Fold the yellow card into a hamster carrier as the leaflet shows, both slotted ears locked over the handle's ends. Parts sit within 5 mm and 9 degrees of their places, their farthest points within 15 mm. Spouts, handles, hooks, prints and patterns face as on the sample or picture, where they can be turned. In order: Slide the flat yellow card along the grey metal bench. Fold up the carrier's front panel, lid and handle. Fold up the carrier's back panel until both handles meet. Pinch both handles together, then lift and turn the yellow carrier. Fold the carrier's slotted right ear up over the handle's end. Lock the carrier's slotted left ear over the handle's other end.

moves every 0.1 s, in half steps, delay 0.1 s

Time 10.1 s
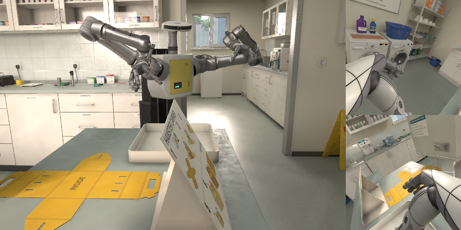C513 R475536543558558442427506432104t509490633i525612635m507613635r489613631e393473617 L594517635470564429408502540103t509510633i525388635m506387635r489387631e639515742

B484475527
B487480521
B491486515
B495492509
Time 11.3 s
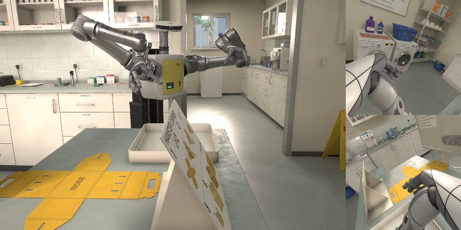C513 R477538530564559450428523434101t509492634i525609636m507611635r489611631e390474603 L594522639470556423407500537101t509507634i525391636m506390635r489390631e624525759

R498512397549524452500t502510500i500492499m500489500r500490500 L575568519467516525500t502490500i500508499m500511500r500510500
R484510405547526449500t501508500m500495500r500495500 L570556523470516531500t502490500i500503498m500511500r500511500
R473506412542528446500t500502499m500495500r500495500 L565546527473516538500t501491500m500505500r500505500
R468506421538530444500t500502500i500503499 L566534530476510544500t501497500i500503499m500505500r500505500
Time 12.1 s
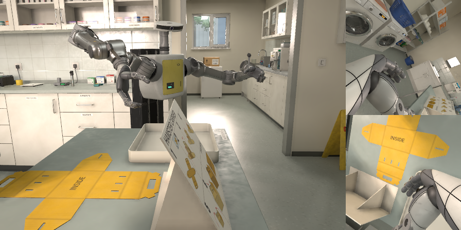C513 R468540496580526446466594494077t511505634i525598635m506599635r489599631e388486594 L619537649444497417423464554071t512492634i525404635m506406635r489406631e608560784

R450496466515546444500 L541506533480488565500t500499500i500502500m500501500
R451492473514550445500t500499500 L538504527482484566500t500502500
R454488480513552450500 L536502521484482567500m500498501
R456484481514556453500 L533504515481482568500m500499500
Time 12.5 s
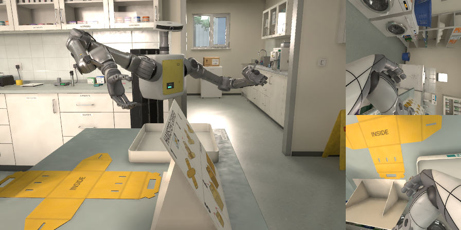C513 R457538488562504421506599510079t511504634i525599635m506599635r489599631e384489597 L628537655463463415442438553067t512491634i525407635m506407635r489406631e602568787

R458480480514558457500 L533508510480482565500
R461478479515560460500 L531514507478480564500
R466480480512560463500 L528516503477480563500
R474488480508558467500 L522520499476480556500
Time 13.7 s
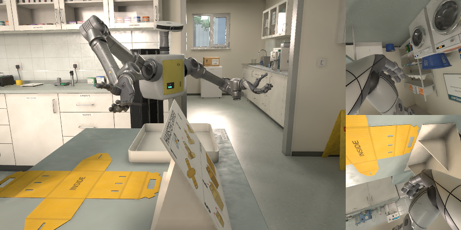C513 R445543472440489421558562447079t511504634i525598635m506599635r489599631e407485575 L642550654572447454497433574069t512492634i525407635m506406635r489406631e607570778

R527550462480554460500 L492514490494472561500
R529552463482552452500 L493514491495474564500
R531552467485548447500 L495512492495476567500
R530546473484542444500 L497512498494478569500
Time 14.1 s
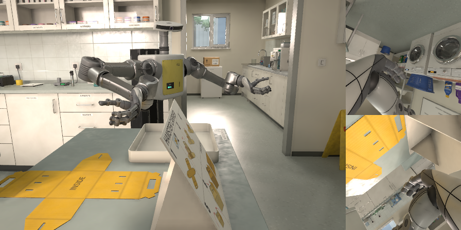C513 R448556464412511454547532418079t511504634i525598635m506599635r489599631e410529560 L641555652596491473516439578069t512492634i525407635m506406635r489406631e612571764

R522542478488540442500 L495512501495482571500
R513540482490536438500 L495512504495486571500
R506540482492534435500 L495512509495488571500
R500542484495532434500 L496512511495492571500
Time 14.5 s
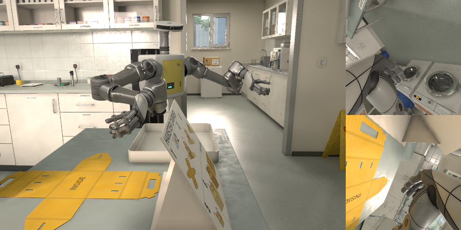C513 R451566461414545475533510406079t511504634i525598635m506599635r489599631e421545557 L641560653593533482533453582069t512492634i525407635m506406635r489406631e616567757

R496540486495530434500 L497514517492496572500
R493540484495530434500 L499516521492500572500
R493542480495532434500 L497518524489502573500e493504519
R496544475497534435500 L499518525488502572500
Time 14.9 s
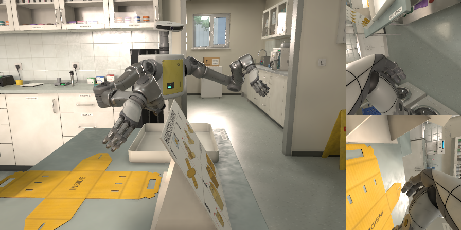C513 R451577458441580490511496401079t511504634i525598635m506599635r489599631e424552557 L639565656564574480550479584069t512492634i525407635m506406635r489406631e616565760

R502548469497534435500 L501522526488504572500
R507546469496534440500 L502524529486506571500
R507536476498528452500 L500526532483506571500
R505522484498520468500 L500528535483506571500
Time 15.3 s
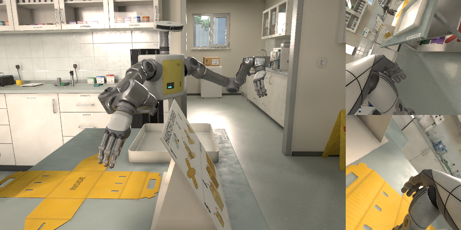C513 R453588451479598500485496401079t511504634i525598635m506599635r489599631e431558556 L637571661518593470555516582069t512492634i525407635m506406635r489406631e613569765

R502508492498510485500 L499530537483508571500
L498528534483508564500
L499518521488504540500
hold
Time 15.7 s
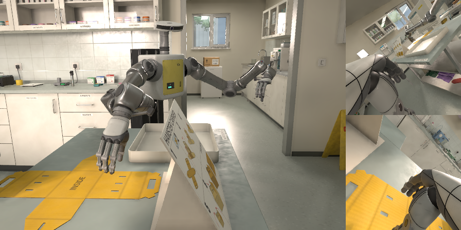C513 R454590450486599500480497402079t511504634i525598635m506599635r489599631e433558556 L636576667477588459545547576069t512492634i525407635m506406635r489406631e609576766

hold
hold
hold
hold
R500494504 L500500504
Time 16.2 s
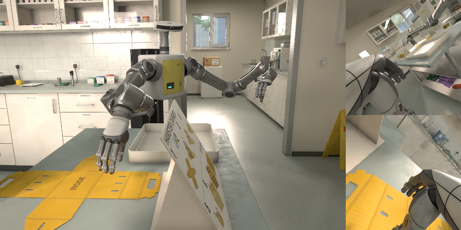C513 R454590450486599500480497402079t511504634i525598635m506599635r489599631e433558556 L635576667476588459544547576069t512492634i525407635m506406635r489406631e609576766

R499492506 L499500506
hold
hold
hold
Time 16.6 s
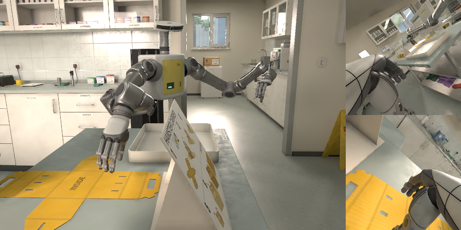C513 R454589450486599499480497402079t511504634i525598635m506599635r489599631e432558556 L635576667477588459544547576069t512492634i525407635m506406635r489406631e609576766

R502538504
R506574506
R504574505
R501546503 L499498502
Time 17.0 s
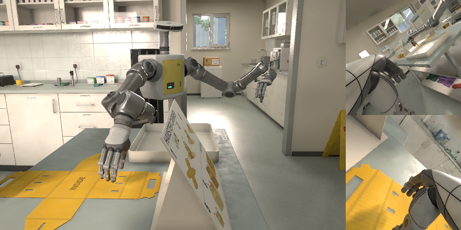C513 R454601451486599500480497402079t511504634i525598635m506599635r489599631e434563558 L635576667477588459544547576069t512492634i525407635m506406635r489406631e609576766

R498524503
R500516504
R501508503
R501504503
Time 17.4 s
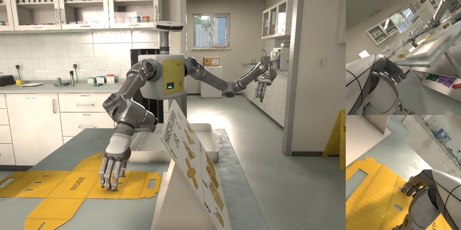C513 R454605451486599500480497402079t511504634i525598635m506599635r489599631e434565558 L635576667477588459544547576069t512492634i525407635m506406635r489406631e609576766

hold
hold
R486504508t500499500
R471504513
R453504516500504500500
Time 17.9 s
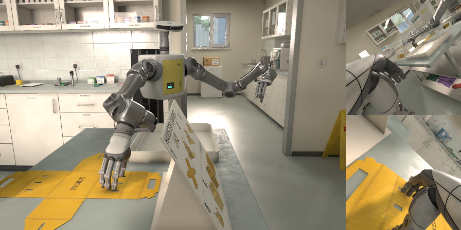C513 R453605451486599500480497402079t511504634i525598635m506599635r489599631e432565559 L636576667476588459544547576069t512492634i525407635m506406635r489406631e609576766

R440504515500508500500
R424504515499514502500
R415504517499518502500e454496515
R411504524500518500500
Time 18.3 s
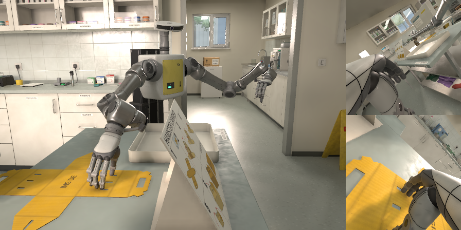C513 R440605454486599501473497404080t511503634i525598635m506599635r489599631e423565562 L635576667477588459544547576069t512492634i525407635m506406635r489406631e609576766

R412504534500514500500
R418506549
R426506566500500500500t500501500
R442506575500490500500
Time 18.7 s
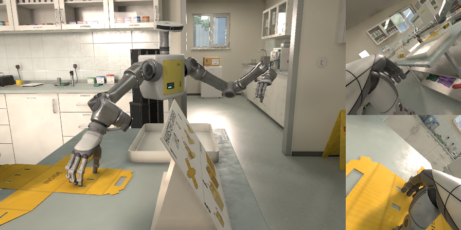C513 R423605462486599501466497406080t511503634i525599635m506599635r489599631e407566571 L635576667476588459544547576069t512492634i525407635m506406635r489406631e609576766

R456506578500482500500
R467506576502478501500
R474506575501476503500
R481506575499474502500t500498500
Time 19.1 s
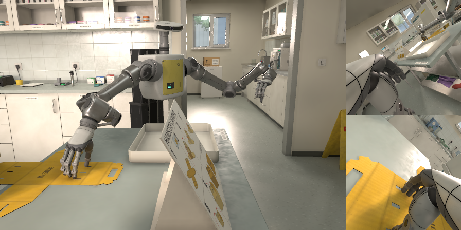C513 R415605477486599500478497402078t511505634i525599635m506599635r489599631e391568585 L635576667476588459544547576069t512492634i525407635m506406635r489406631e609576766

R484506574500474500500
R488506572500474500500t499497500e447498566
R489506573500474500500t499496500
R491506574500472500500
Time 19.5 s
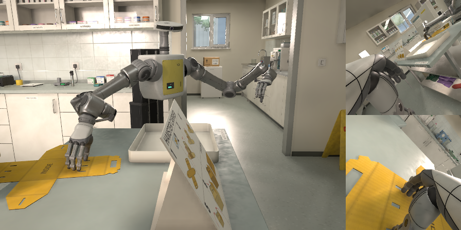C513 R413605492486599497497496400077t511506634i525598635m506599635r489599631e380568599 L635576667476588459544547576069t512492634i525407635m506406635r489406631e609576766

R492506572500472500500t499496500
R494506573501474498500t499496500
R494506573501474498500
R496506574500474500500
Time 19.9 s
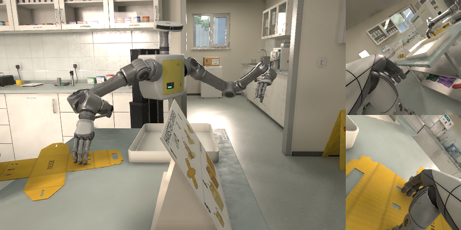C513 R412605508487599494518497402079t511503634i525598635m506599635r489599631e371566613 L635576667476588459544547576069t512492634i525407635m506406635r489406631e609576766

R496506577500476500500
R497506580499476497500
R499506581499478497500
R499506572501480498500e485506568
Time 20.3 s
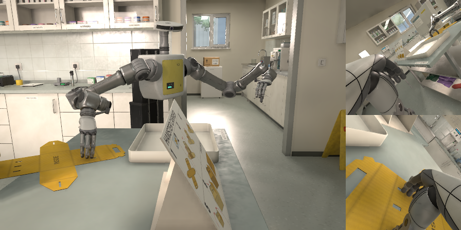C513 R411605521488599492533497406080t511503634i525598635m506599635r489599631e365564627 L635576667476588459544547576069t512492634i525407635m506406635r489406631e609576766

R499506560500484500500e500528558
R500506547500490500500e505530547
R500504535499494497500i500499500e506526536
R499504521499496497500t500505500i500497500m500498500e506518522
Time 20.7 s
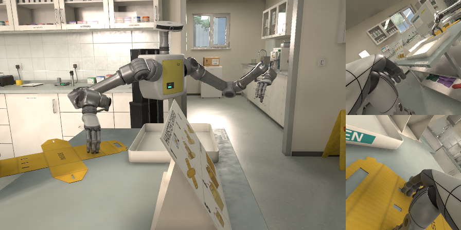C513 R412605533488599491542497409080t511502634i525598635m506599635r489599631e365568637 L635576667477588459544547576069t512492634i525407635m506406635r489406631e609576766

Rt500511501i500494501m500496500
R500506504t500501500i500501500m500501500
Rm500502500
Rt500499499i500504499
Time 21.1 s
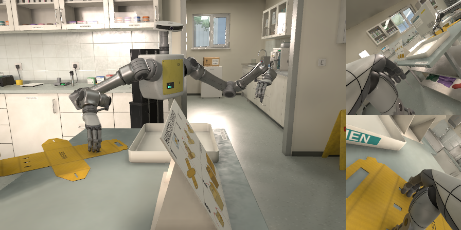C513 R412605534488599491544497410076t511505634i525596636m506597635r489599631e365568638 L635576667477588459544547576069t512492634i525407635m506406635r489406631e609576766

R502506501t500498499i500503500
hold
R502504501 B499499500
R504504500i500499500
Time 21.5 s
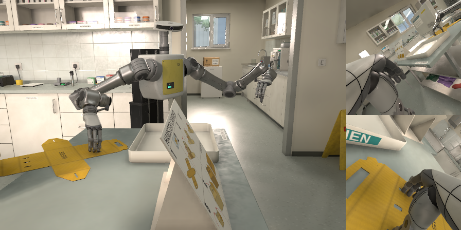C513 R412605534488599491544497410080t511503633i525599636m506599635r489599631e365569638 L635576667477588459544547576069t512492634i525407635m506406635r489406631e609576766

R504504500 B498499500
R506504501t500500501 B498499499
R506504501 B497498499
R506504501 B497498499
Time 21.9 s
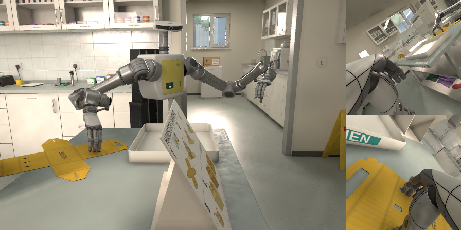C513 R412605534489599491543497410080t511503634i525599635m506599635r489599631e365569637 L634576667476588459545547576069t512492634i525407635m506406635r489406631e608576766

R509506501 B497498499
R509506501 B497498499
R512506500 B496497499
R512506500 B496497499
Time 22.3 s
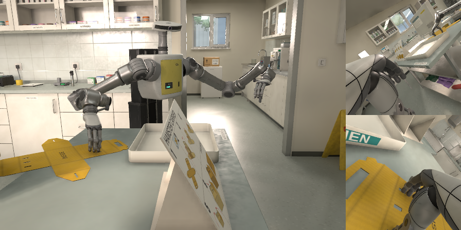C513 R412605534488599491543497410080t511503634i525598635m506599635r489599631e363570636 L633576667476588459545547576069t512492634i525407635m506406635r489406631e606576765

R512506500 B496497499
R513506501498498499500t500501500 B495497499
R516506500 B494497499
R516506500 B494496499
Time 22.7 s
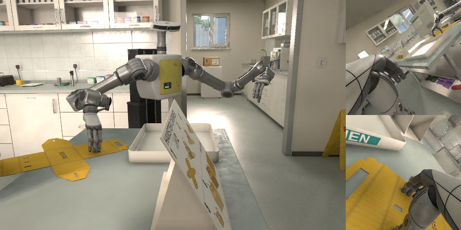C513 R412605534488599491544497410080t511503634i525598635m506599635r489599631e361570635 L630576667476588459545547576069t512492634i525407635m506406635r489406631e604576765

R516506500499500497500 B495496498
R519506500 B494496498
R520506498 B494496498
R521506501 B493495499
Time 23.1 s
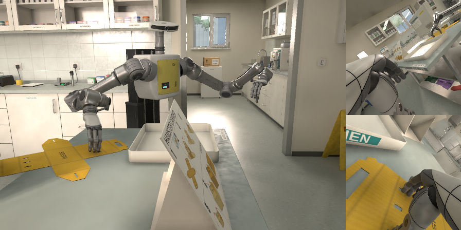C513 R412605534488599491543497410080t511503634i525598635m506599635r489599631e359572633 L627576666476588459545547576069t512492634i525407635m506406635r489406631e601576765

R521506501t500501500 B493495499
R522506499498498499500 B492495498
R524506498 B492495498
R524506498 B492494498
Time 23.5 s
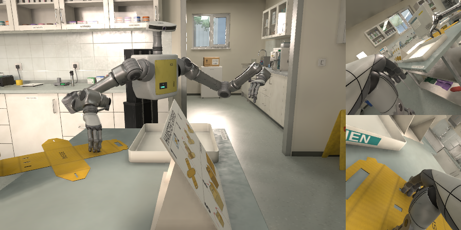C513 R412605534488599491544497410080t511503634i525598635m506599635r489599631e356573631 L623576666476588460546547575069t512492634i525407635m506406635r489406631e598576764

R524506498 B492494498
R526506499 B491494497
R527506497499498497500 B491494497
R527506497t500502500 B491494498
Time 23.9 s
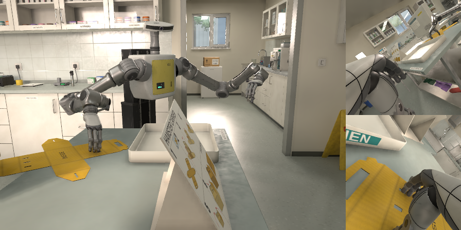C513 R412605534488599491543497410080t511503634i525598635m506599635r489599631e353575628 L619576665476588460546547575069t512492634i525407635m506406635r489406631e594576764

R527506497 B490494498
R529504498 B490493498
R531506499 B490493497
R532506498498498499500m500499500 B490493497
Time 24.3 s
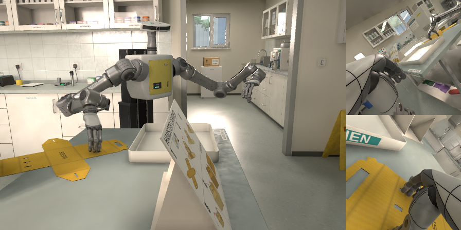C513 R412605534489599491543497410080t511503634i525599635m506599635r489599631e350576625 L613576664475588460547547575069t512492634i525407635m506406635r489406631e589576763

R533506499 B489493497
R533504499 B489492498
R533506499t500502501 B489492497
R534506497499498497500 B489492497
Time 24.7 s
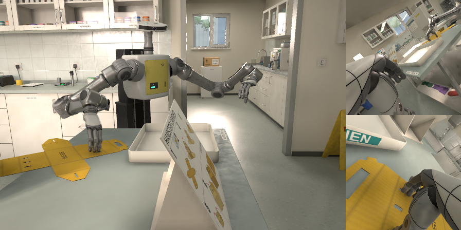C513 R412605534488599491544497410080t511503633i525599635m506598635r489599631e346578621 L607576663475588460547547574069t512492634i525407635m506406635r489406631e584576763

R537506496 B488492497
R534506497t500502500 B488492497
R536506498m500501500 B488492497
R537506496498498499500t500503500 B488492497
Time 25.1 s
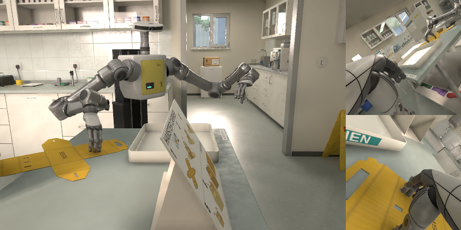C513 R412605534489599492543497410079t511503634i525598635m506598635r489599631e343580617 L601576662475588460548547574069t512492634i525407635m506406635r489406631e578576762

R539506497 B487492497
R539506497 B487491497
R539506497 B487491497
R540506496499498497500 B487491497
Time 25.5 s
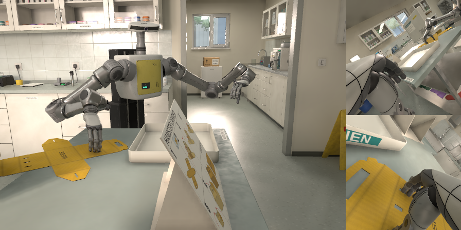C513 R412605534488599491544497410080t511503634i524599635m506599635r489599631e340581613 L594576662474588461549547574069t512492634i525407635m506406635r489406631e572576761

R541506497 B486491496
R541506497i501500500 B486491496
R540506498498498499500 B486491496
R540506498 B487491497
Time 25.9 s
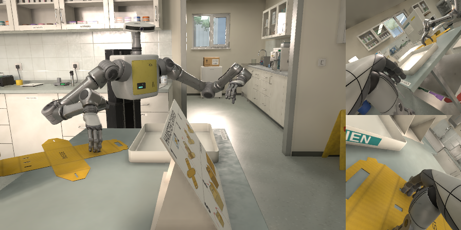C513 R412605535489599492543497410080t511503634i525599635m506599635r489599631e337583608 L587576661474588461549547573069t512492634i525407635m506406635r489406631e566576761

R541506497t500503500e525506473 B486490497
R543506495499498497500 B486490497
R541506497 B486490496
R541506497 B486490496
